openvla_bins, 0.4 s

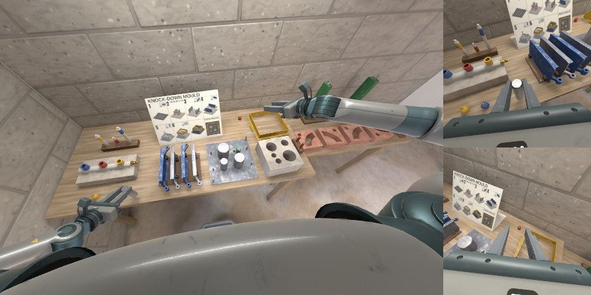R 238 -203 724, -45 -26 85, 83 -47 30, 43. L -448 196 687, 5 -30 95, 100 5 -3, 29. Base. Head -9 57. Camera 1617, 0 -54 -84

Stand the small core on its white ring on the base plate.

128 128 128 128 128 128 86 166 77 116 128 124 124 39 128 128 128 128 128
